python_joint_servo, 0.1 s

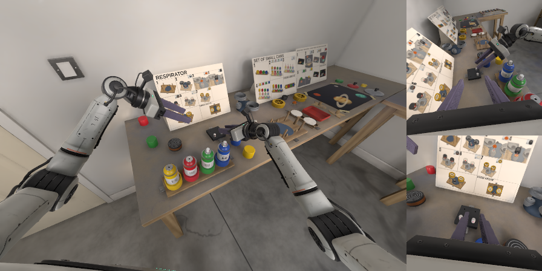R joints 36 11 -27 77 -139 52 -19, 681 -45 61, 64 52 -57, 63 -77 0, 32. L joints 45 31 -22 89 -105 77 -34, 609 134 187, 39 -68 -61, -87 -50 0, 63. Torso joints 380. Base. Head 6 45. Camera 151 8 532, 71 7 -70, 10 -99 0
right.servo_j([0.630, 0.190, -0.471, 1.340, -2.432, 0.911, -0.333])
right.gripper.move(0.032)
left.servo_j([0.786, 0.536, -0.384, 1.547, -1.837, 1.351, -0.590])
left.gripper.move(0.063)
torso.move(0.380)
base.move(0.000, 0.000, 0.000)
head.move(0.102, 0.782)

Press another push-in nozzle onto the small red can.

right.servo_j([0.631, 0.189, -0.471, 1.339, -2.435, 0.911, -0.332])
